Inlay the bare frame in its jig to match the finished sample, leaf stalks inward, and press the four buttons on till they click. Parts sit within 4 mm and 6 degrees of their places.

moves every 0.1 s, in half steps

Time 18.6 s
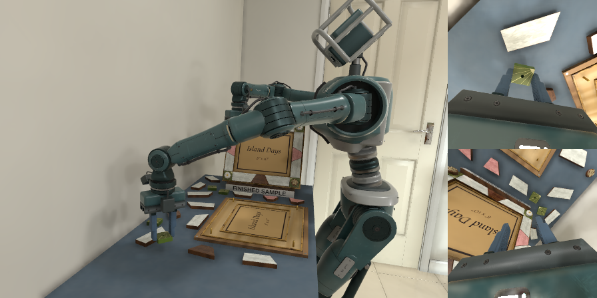C511 R515554576500600500411500454053e564502633 L462602444500600501588499547039e530516428

L578458556505560498500e539458445
L593476567506564496500
L597492568504564495500
L590508563502560496500
L577520553502550496500
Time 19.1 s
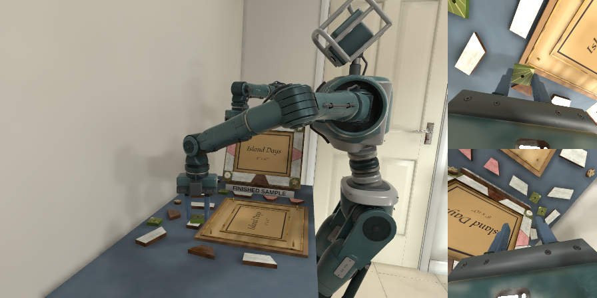C511 R515554576500600500411500454053e564501633 L486596461503600503600497491039e539510417

L552530536502534496500
L527534518502520496500
L509522508
hold
hold
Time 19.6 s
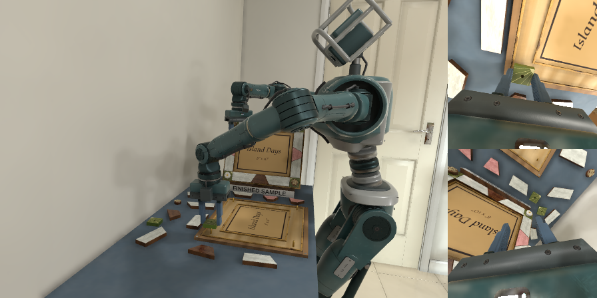C511 R515554576500600500411500454053e564501633 L493602466506600503596495474039e538512418

hold
L500512500502500501500
L501522498
L501524498
L500520500
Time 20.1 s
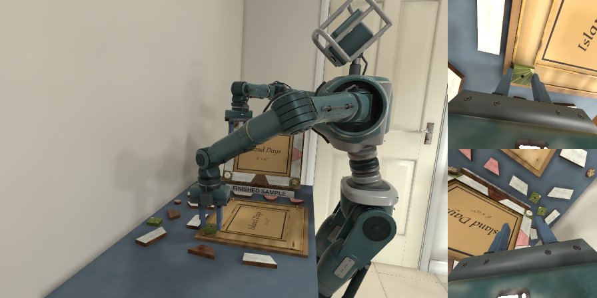C511 R515554576500600500411500454053e564501633 L493606466506600504596495474039e538513418

L500514500
L500510500
L498506499499500502500
L496502498498500504500
L496504498496500509500
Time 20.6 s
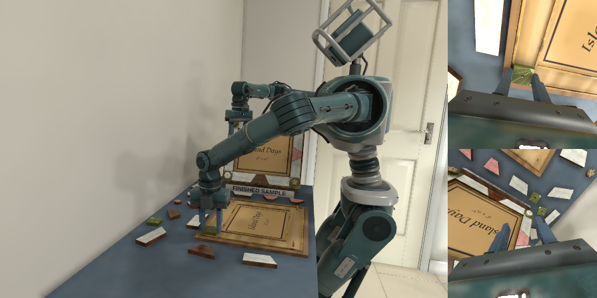C511 R515554576500600500411500454053e564501633 L493608466504600503596497473039e537514419

L498506499495500511500
L500504500497500507500
hold
hold
L500502500500500500510
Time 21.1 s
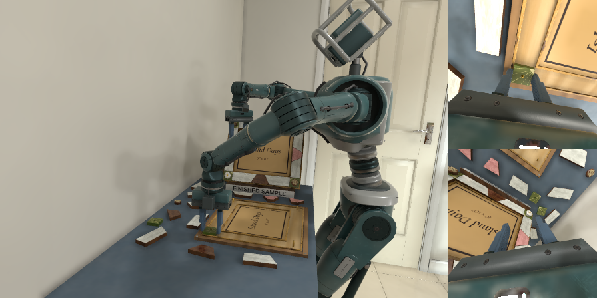C511 R515554576500600500411500454053e564501633 L493609466500600501596500474039e538514418

L500502500500500500509
hold
hold
L500496500
L500486500
L497472501500504500500
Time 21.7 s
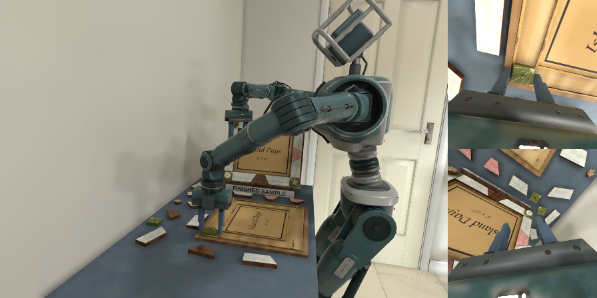C511 R515554576500600500411500454053e564501633 L493608466500600501596500474048e538514418

L487460505497520501500e495478502
L471456511496540500506
L442462523495562502500
L416472533494578504500
L404484541494586504500
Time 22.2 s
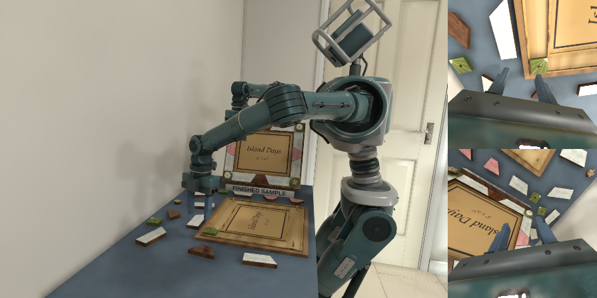C511 R515554576500600500411500454053e564502633 L481598470497600498576501435054e532510425

L401494542496588505500
L399502541497586507500
L399508541499586508500
L412516538499578508500
L425526533499566506500
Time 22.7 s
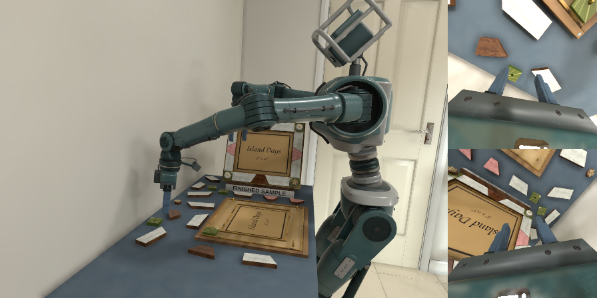C511 R515554576500600500411500454053e564502633 L454599482491600500506500400054e520516446

L449532522500546504500
L474532510500526504500
L488520502500512504500
L496508500
L500502500500500500500
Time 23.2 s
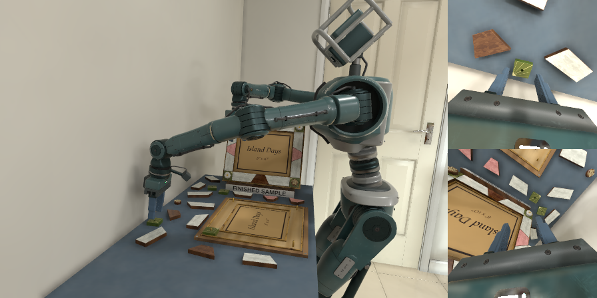C511 R515554576500600500411500454053e564502633 L447604485488599503482500402054e518523456

hold
hold
L497514501
L496526500
L497526501
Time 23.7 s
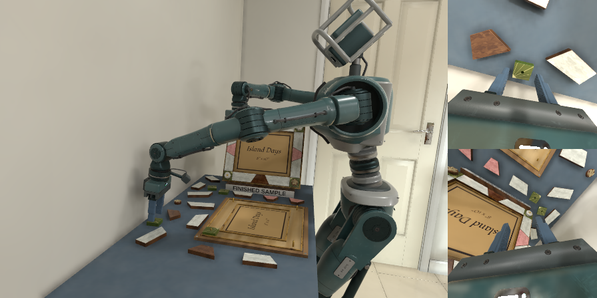C511 R515554576500600500411500454053e564502633 L446607485489599502482500402054e518525458

L498520499
L498512499
L500506500500500500476
hold
hold
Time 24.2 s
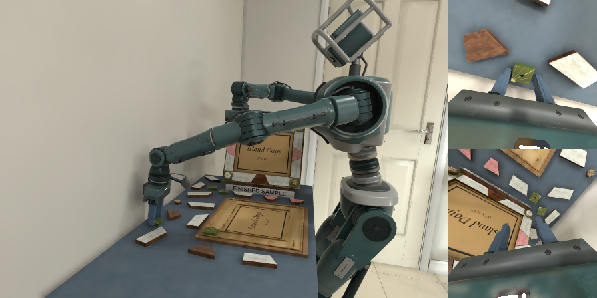C511 R515554576500600500411500454053e564502633 L446610485488599503482500402042e519527460

hold
hold
hold
L500498500
L500488500
L502474501499498502500
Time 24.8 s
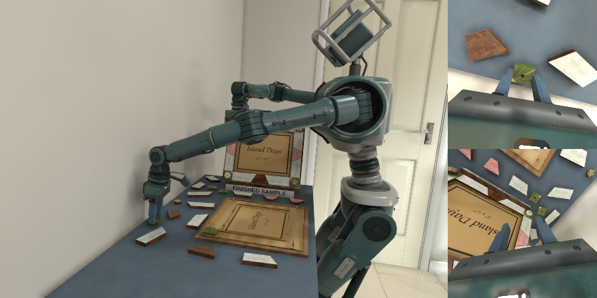C511 R515554576500600500411500454053e564502633 L446609485488599503482500402039e518527460

L507464505499480502500
L516460513500460500500
L533462525500442500500e499454478
L549466537502428501500
L559474545502418501500
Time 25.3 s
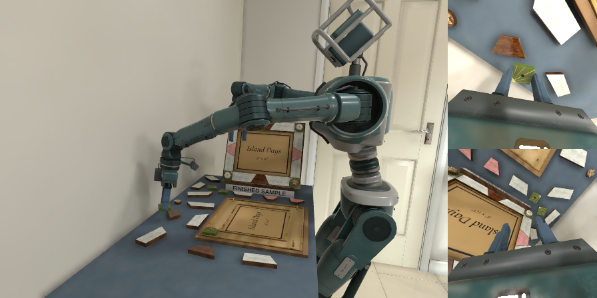C511 R515554576500600500411500454053e564502633 L453600491487599498523501403039e518516453

L562482549500414500500
L562486549499414502500
L564490549501414503500
L567494551501414503500
Re500500500 L565496550500416500500e494484530
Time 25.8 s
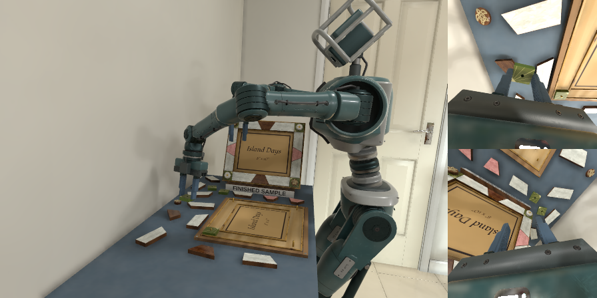C511 R515554576500600500411500454053e564502633 L471596504491599489586502449039e518510455

L567496551500414500500
L566496553499414502500
L567500551499414502500
L566500553499414502500
L568502554498414499500
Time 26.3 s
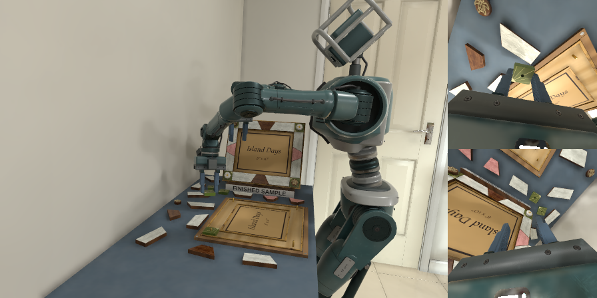C511 R515554576500600500411500454053e564502633 L491595520502599484594504535039e516508464

L568504554498414499500
L566506553497414501500e498502534
L566508553497416501500e500500530
L560514548498424499500e500508526
L550518541500434500500e499512523
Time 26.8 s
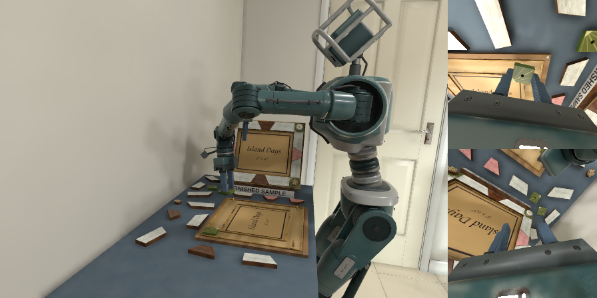C511 R515554576500600500411500454053e564502633 L509598534513598488544505590039e516510473

L533522530500452500500e499508517
L520524515500472500500e500514515
L508514508500488500500
hold
hold
hold
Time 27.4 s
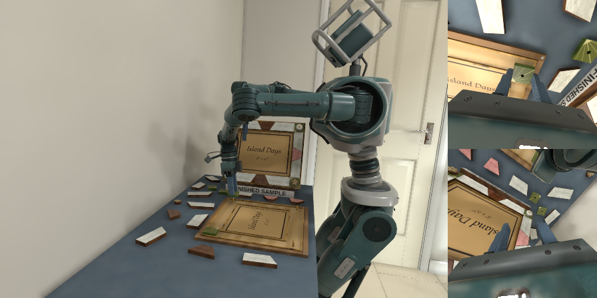C511 R515554576500600500411500454053e564502633 L513602537515598491527505596039e516512476

L501512498
L503524497
L505526498
L503522499
L500516500
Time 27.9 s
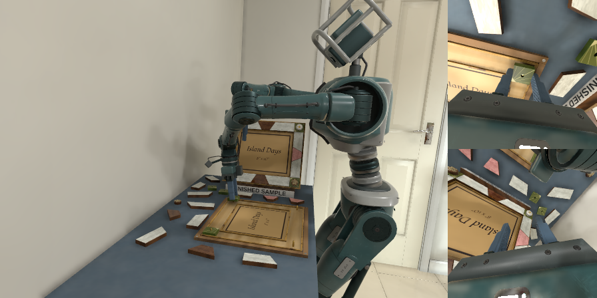C511 R515554576500600500411500454053e564502633 L513607537515598491527505596039e516515477

L500510500
L499506502
L497504503504500502500
L497506501508500506500
L500506500510500507500
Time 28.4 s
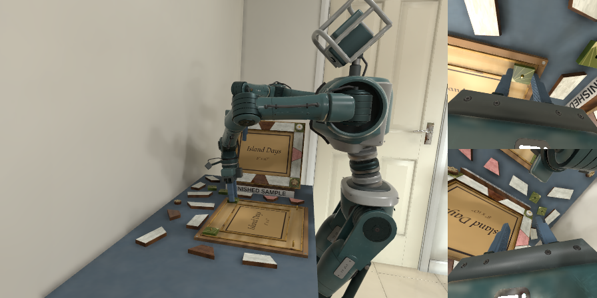C511 R515554576500600500411500454053e564502633 L513608537513599493527503596039e516515476

L501504498507500503500
hold
hold
L500502500498500499510
L500502500498500499509
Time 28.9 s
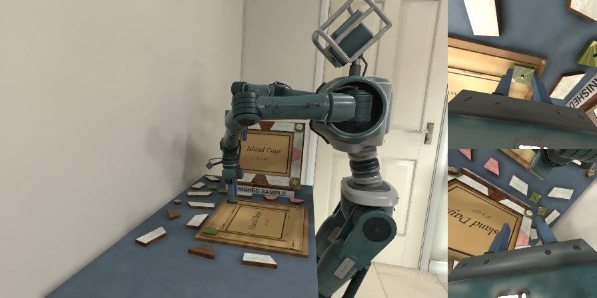C511 R515554576500600500411500454053e564502633 L513608537511599496527501596042e516515474

hold
hold
L500498500
L500486500
L498472499
L489462504503500503500
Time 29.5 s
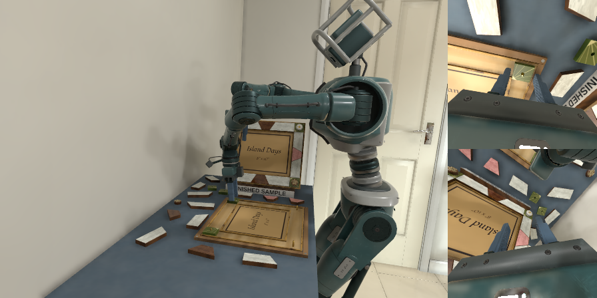C511 R515554576500600500411500454053e564502633 L513607537512599496527501596048e516514474

L477456512504500506506
L456458522502500510500
L434462532502500512500
L428474536502500510500
L434484532503500508500
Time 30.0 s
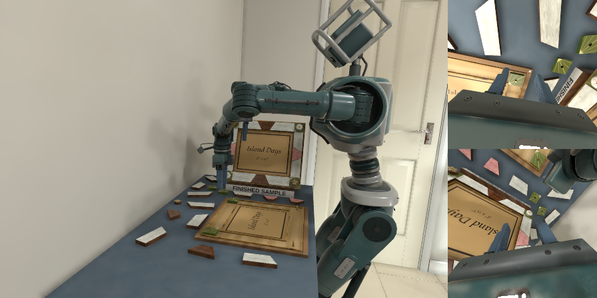C511 R515554576500600500411500454053e564502633 L499596543504600499527500596054e516509477

L450492524504500506500
L465496515502500505500
L481498509
hold
hold
